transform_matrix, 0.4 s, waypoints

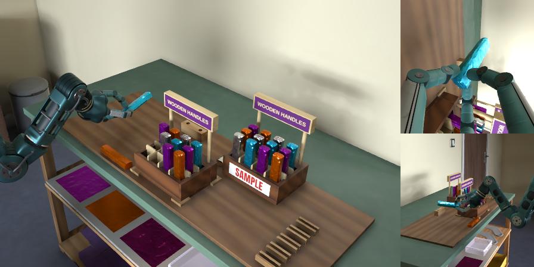R 533 216 143, 80 44 -41, 55 -28 78, 19, tips 0 -22 152, 7 4 150, -21 12 152. Base. Camera 436 -1001 834, 23 80 -55, 96 -26 2
matrix: -0.229 0.553 0.801 0.533 0.853 -0.283 0.439 0.216 0.469 0.783 -0.407 0.143; gripper: 0.019; thumb: 0.000 -0.022 0.152; index: 0.007 0.004 0.150; middle: -0.021 0.012 0.152
base: 0.000 0.000 0.000

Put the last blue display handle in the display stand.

matrix: -0.638 0.184 0.748 0.523 0.770 0.132 0.624 0.144 0.016 0.974 -0.226 0.173; gripper: 0.004; thumb: -0.001 -0.004 0.143; index: 0.001 0.000 0.147; middle: -0.002 -0.006 0.139
base: 0.000 0.000 -0.001
